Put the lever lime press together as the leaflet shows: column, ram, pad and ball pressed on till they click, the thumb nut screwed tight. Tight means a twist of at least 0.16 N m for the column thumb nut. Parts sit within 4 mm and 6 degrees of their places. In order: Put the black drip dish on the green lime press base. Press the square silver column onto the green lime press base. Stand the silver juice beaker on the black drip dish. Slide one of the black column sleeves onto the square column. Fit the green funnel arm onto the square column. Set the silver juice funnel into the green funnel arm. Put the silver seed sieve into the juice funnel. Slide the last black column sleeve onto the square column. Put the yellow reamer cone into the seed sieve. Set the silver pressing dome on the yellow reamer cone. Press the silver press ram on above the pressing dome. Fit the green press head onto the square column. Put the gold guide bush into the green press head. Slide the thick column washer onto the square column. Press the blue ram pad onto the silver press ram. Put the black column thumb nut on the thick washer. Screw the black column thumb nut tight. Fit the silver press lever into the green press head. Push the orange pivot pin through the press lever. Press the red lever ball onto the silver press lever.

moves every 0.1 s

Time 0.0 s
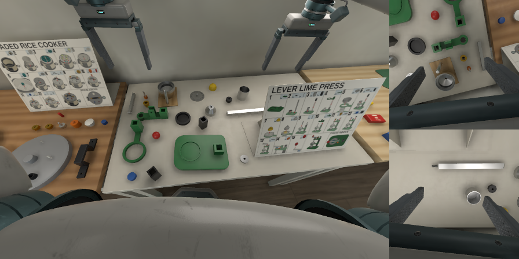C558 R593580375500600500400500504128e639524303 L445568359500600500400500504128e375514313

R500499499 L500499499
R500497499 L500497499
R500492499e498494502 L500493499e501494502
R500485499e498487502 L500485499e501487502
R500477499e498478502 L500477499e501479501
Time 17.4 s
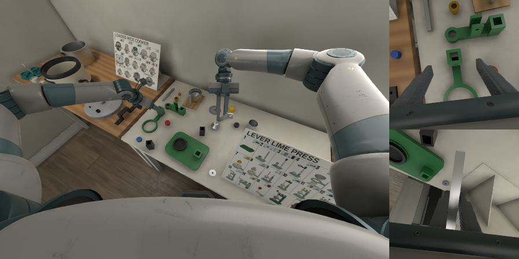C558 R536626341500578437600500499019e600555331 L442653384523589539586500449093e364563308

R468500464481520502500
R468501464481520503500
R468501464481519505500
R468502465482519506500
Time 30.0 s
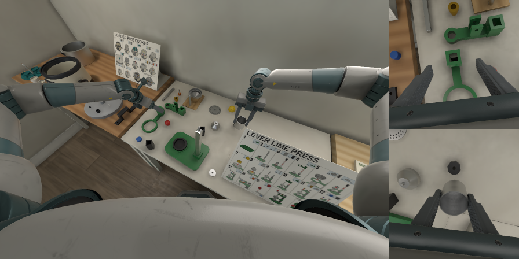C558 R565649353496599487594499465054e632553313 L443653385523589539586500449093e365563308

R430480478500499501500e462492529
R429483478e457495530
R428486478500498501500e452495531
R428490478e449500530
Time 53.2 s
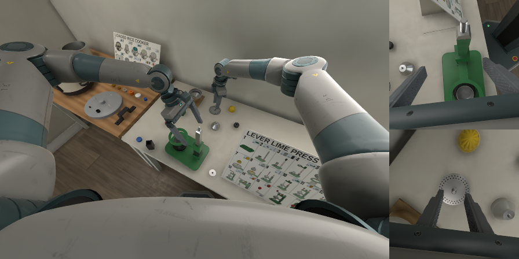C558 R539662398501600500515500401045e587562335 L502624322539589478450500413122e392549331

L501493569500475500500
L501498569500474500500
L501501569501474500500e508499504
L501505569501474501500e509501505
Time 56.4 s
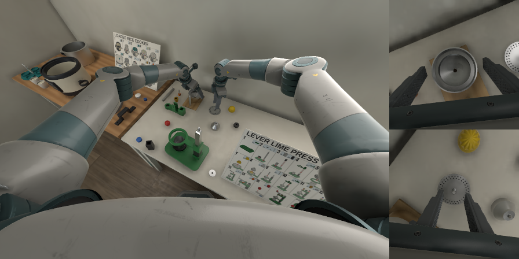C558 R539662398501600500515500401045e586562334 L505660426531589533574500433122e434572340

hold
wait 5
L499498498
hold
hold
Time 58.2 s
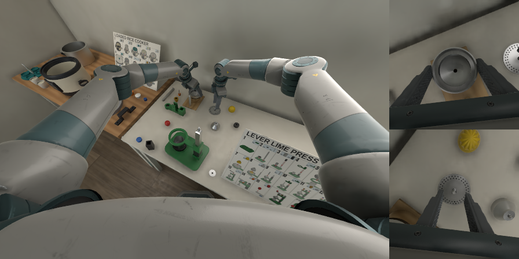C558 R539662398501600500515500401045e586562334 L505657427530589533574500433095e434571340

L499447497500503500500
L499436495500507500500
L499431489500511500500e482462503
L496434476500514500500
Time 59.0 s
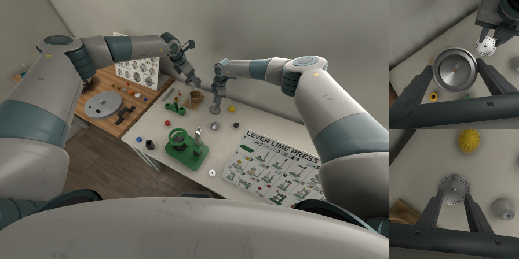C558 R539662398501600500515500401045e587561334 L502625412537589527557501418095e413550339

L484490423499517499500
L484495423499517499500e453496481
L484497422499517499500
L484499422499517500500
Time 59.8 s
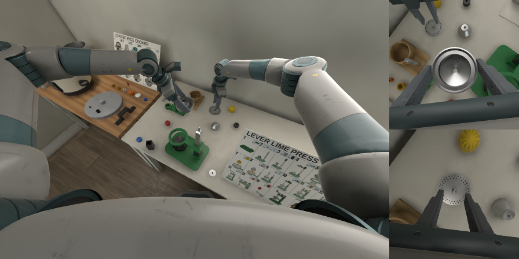C558 R539662398501600500515500401045e587562335 L491623362545589511522501403095e384547326

L484502421499517500500
L484503422499517500500
L484506424499517500500e475504480
L486516435499516500500
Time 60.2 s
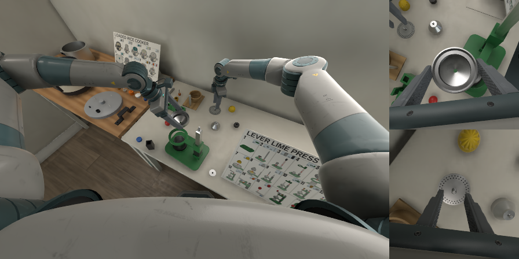C558 R539661398501600500515500401045e587562335 L486624339546589503505501400095e375548319

L489527449499513500500
L494531467499509500500
L497528482
L500519493
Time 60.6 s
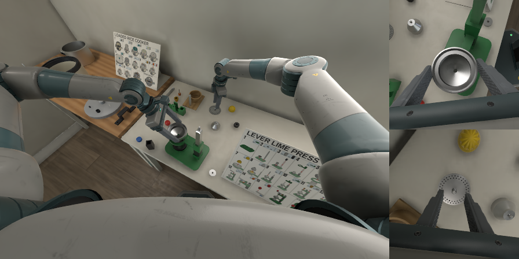C558 R539661399501600500515500401045e587561335 L484632329546589498495500400095e372552316

hold
L501503498
hold
hold
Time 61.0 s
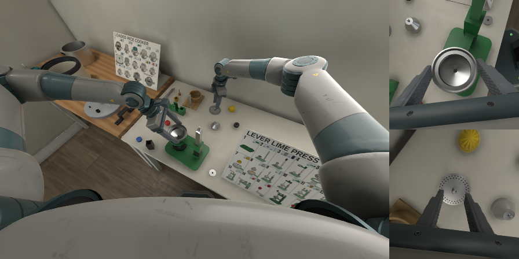C558 R539661398501600500515500401045e587561335 L484634329546589498495500400095e372554316

hold
hold
hold
L501499500
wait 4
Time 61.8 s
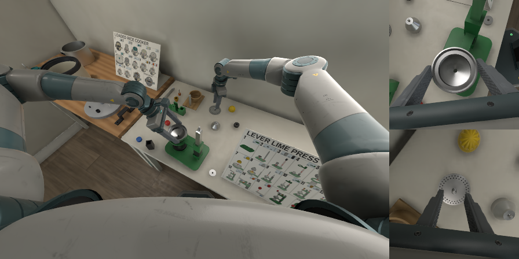C558 R539661398501600500515500401045e587561335 L484634329546589498495500400095e372554316

R500506498500500500493 L501504499
R500514498 L502509499
R500523498500500501500 L502512499499500501500
R500526499 L501513499
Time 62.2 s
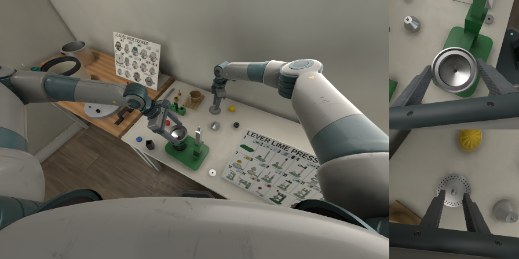C558 R539666398500600500515500401038e586564335 L484637329546589497495499400095e372556317

R501524499 L500512499
R501519499 L500511498
R501512498 L501509498
R501506499
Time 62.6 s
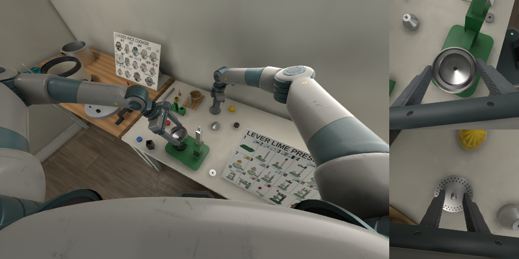C558 R539672399500600500515500401038e584569334 L484639329546589497495499400095e373557317

hold
hold
hold
L502507499501501500500
hold
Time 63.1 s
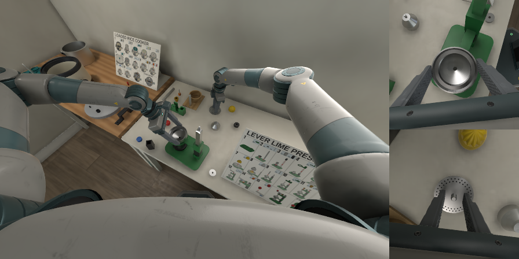C558 R539673399500600500515500401038e583569334 L484639329546589497495499400094e373557317

hold
hold
hold
hold
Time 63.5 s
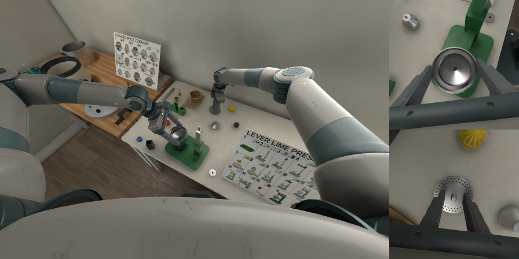C558 R539672399500600500515500401038e584569335 L484639330546589497495499400094e372558317

R501500500
hold
hold
R501499499
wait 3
L502497498
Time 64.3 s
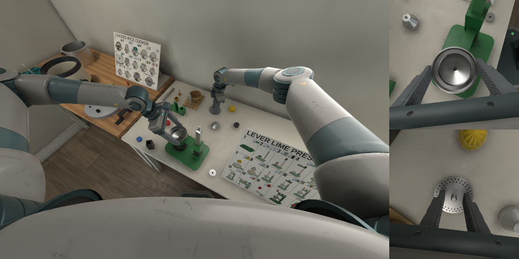C558 R539672399500600500515500401038e583569335 L484640330546589497495500400094e372558317

L502490498e502490503
L502484498e503488503
L501481499
L500485498
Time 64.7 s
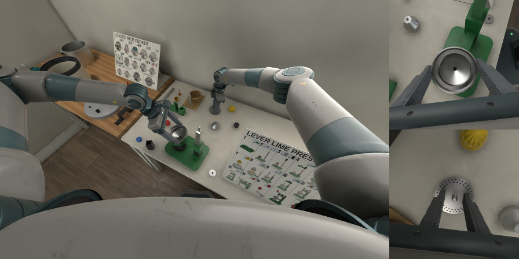C558 R539673398500600500515500401038e583569334 L484636329546589497494499400094e372555317

hold
hold
hold
hold
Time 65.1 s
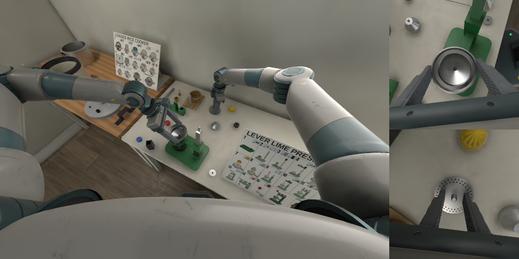C558 R539673398500600500515500401038e583569334 L484635329546589497495499400094e372554317

L501503499500500501500
L501507499
L500510499500500502500
L500511499
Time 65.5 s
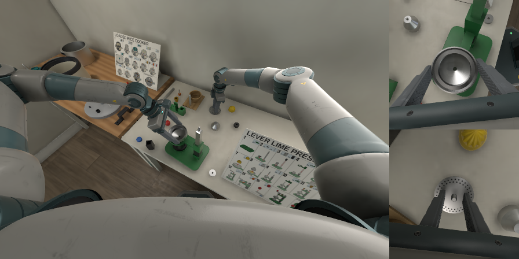C558 R539673398500600500515500401038e583569334 L484636329545589497494499400094e373555317

L500510499
L501510499
L501510499
L501509499
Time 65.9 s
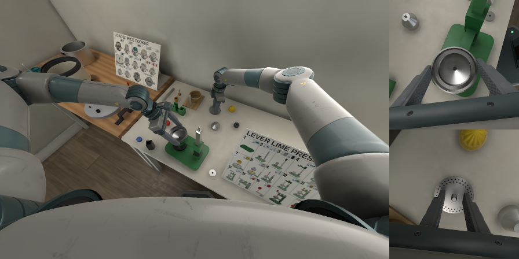C558 R539673398500600500515500401038e583569334 L484639329544590497495500400094e373557317

hold
L501506499
hold
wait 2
L501498499
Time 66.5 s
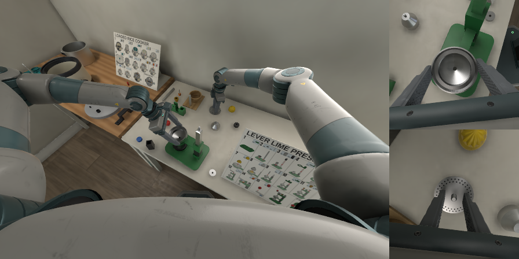C558 R539673399500600500515500401038e583570335 L484640330545589497495500400094e373557318

L501491499
L501485499
L502481499e501488502
L501485498e500490501
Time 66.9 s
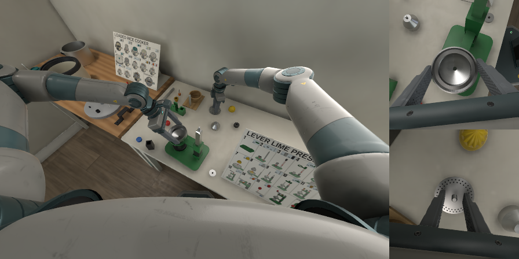C558 R539673398500600500515500401038e583569334 L484637329544590497495499400094e373555317

Le500493501
hold
hold
hold
L501499499500500502500
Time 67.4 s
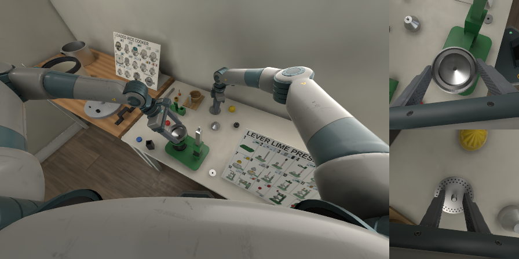C558 R539673398500600500515500401038e583569334 L484635329544590497495499400094e373554317

L501499499500500505500
L501499499500500508500
L501500498501500510500
L500500499501500509500
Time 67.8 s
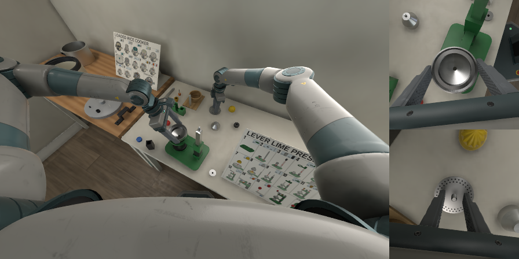C558 R539673398500600500515500401038e584569334 L484635329540592497495499400094e377552321

L500499498501500507500
hold
hold
L501499499500500501500
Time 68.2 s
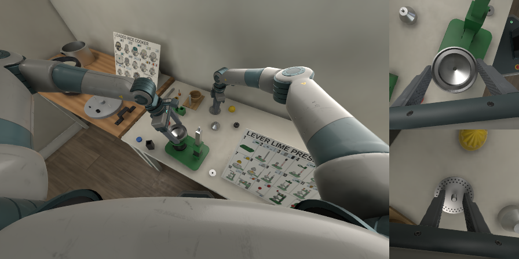C558 R539673398500600500515500401038e583569334 L484635329533595498495499400094e380550323

hold
R501499499
hold
hold
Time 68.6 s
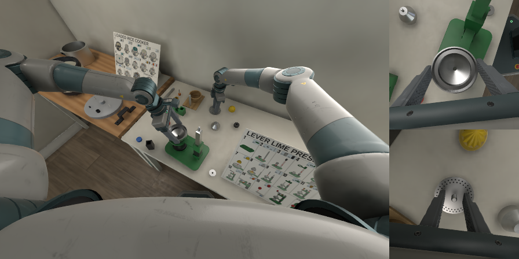C558 R539673398500600500515500401038e583569334 L484635329532595497495499400094e380550323

L500502498
L500505498
L500507498
L500507499
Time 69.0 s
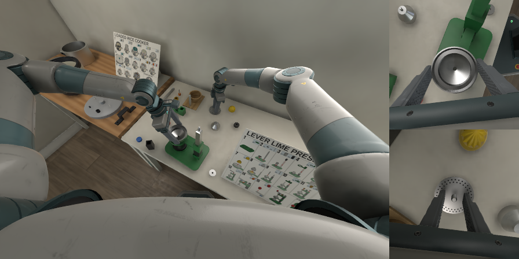C558 R539673398500600500515500401038e583569334 L484637329532595497495499400094e380551323

L500505499
hold
hold
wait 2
L501503499
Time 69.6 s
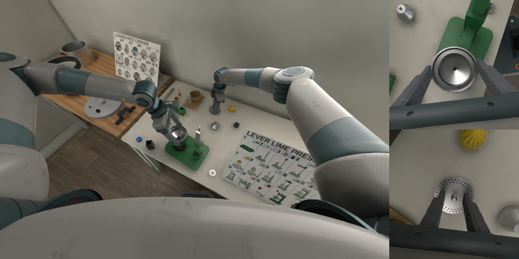C558 R539673398500600500515500401038e583569334 L483638329532595497495499400094e380552323

L501507498500500501500
L501510498
L500510499
L500507499
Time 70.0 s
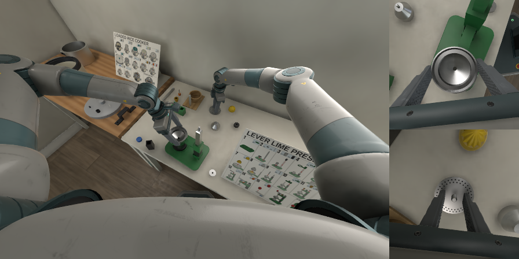C558 R539673398500600500515500401038e583569334 L484641329532595497495499400094e381554324

hold
hold
hold
R500499499500500500462 L501501498500500500515
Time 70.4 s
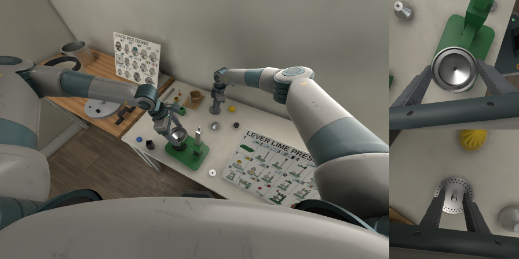C558 R539673399500600500515500401038e583569334 L484642329532595498495499400094e381555324

hold
hold
hold
R501497498 L500497499
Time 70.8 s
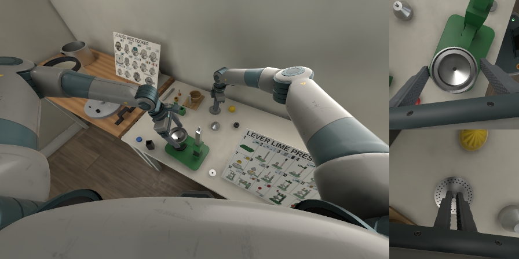C558 R539673399500600500515500401011e583569334 L484642329532595498495499400109e381555324

R500488497 L497489500
R498476494500499500500 L492480500e494483496
R489463485500497500500 L480473499e482478487
R481455475500494500500 L466473498500498501500
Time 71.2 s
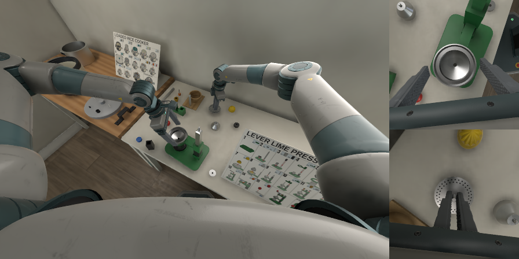C558 R537666396500600500517500401011e585565334 L480637329532595498495499400109e378551322

R473452464500491500500 L452484496500496502500
R467452458499489500500 L442498496500494502500
R465454454499488500500 L438513496500493503500
R463456453499487500500e499467502 L437524496500492503500e458509453
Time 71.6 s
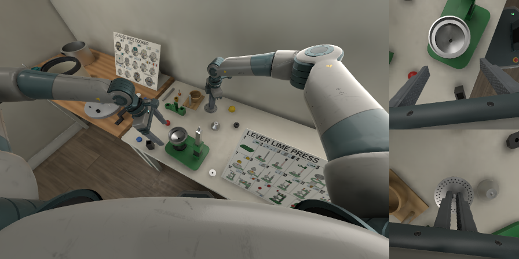C558 R528651384500600501528501404011e590554335 L463636328530595500501499400109e365549310

R463458452499487500500 L439531496500491503500e464510455
R462461450499487500500 L443535496500491503500e469511458
R461464449499487500500 L449536496500492503500e474511463
R460467448499487500500 L455534496500493503500e481510470
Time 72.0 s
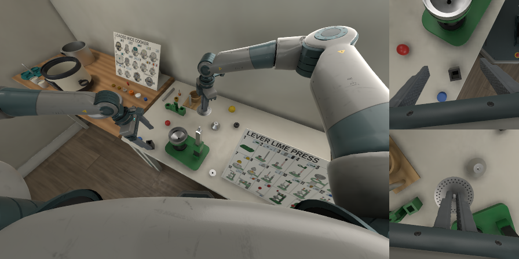C558 R515639369500600501541500409011e589544335 L445647328527596502510499401109e354552296

R459471447499487500500 L465528497501495502500
R458474445499487500500 L475520498501496502500
R457479444499487500500 L486511498
R457483443499487500500 L494505499
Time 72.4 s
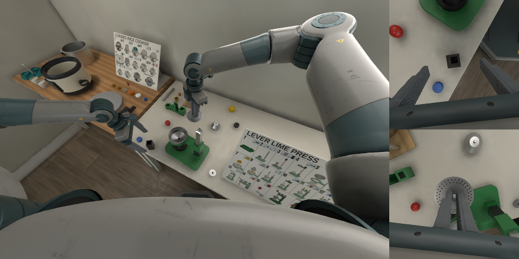C558 R502632353501600500553500416011e582538337 L437654327526597504514500401109e350555290

R456488443499487500500
R456492443499488500500
R459499447499489500500
R464505453499491500500
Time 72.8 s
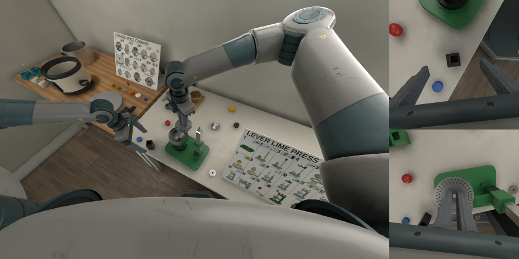C558 R490630338501600500563499422011e570536338 L437654327525597504515500401109e350555289

R475511467500494501500
R486515480
R495512491
hold
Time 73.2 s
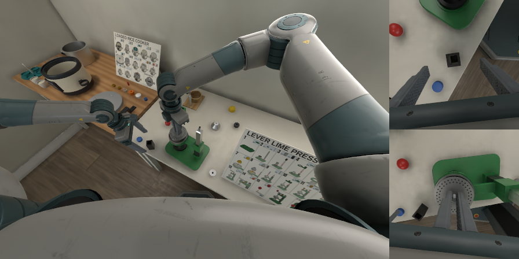C558 R483634330500600500567499426011e563539338 L437654327525597504515500401109e350555290

hold
hold
hold
hold
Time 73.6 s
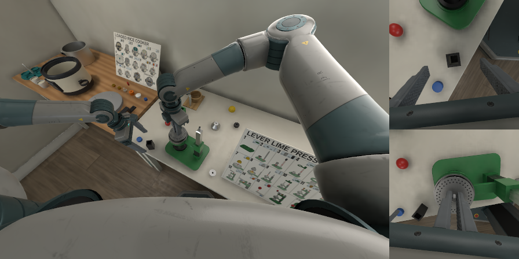C558 R483635330500600500567500426011e563540339 L437654327525597504515500401109e350555290

R501504499500500499500e496501500 L503508499500500500460
R501509498e493504500 L506517500500500500460
R501512498 L508526500500499500460
R501512499 L509529501
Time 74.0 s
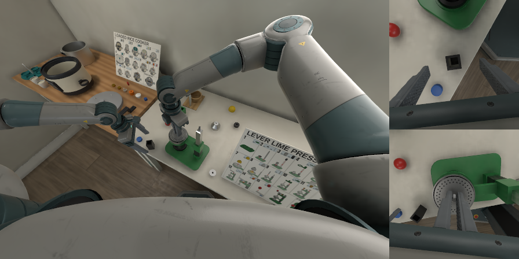C558 R483637329501600499567499426011e561540339 L438659328525597504515500401091e352557292

R501512499 L508528500500499500460
R501511499 L507524500500500500482
L505515499
hold
